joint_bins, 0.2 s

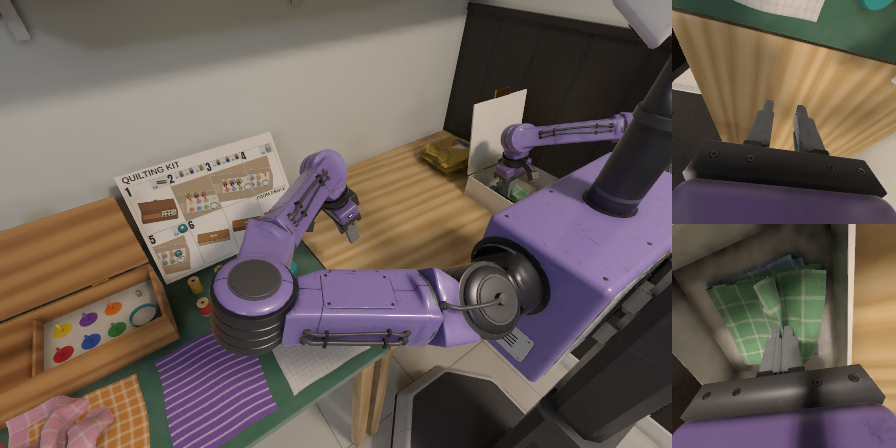R joints 134 82 31 123 -71 -100 78, 391 -397 52, -3 -22 -98, 11 97 -22, 4. L joints 128 69 54 123 -44 -82 -17, 422 211 159, 2 -31 -95, 100 5 0, 30. Torso joints 692. Base. Camera -65 541 717, 64 -38 -67, -53 -85 -2

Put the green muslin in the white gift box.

123 114 128 129 128 137 139 10 128 128 128 128 128 128 127 81 128 128 128 128
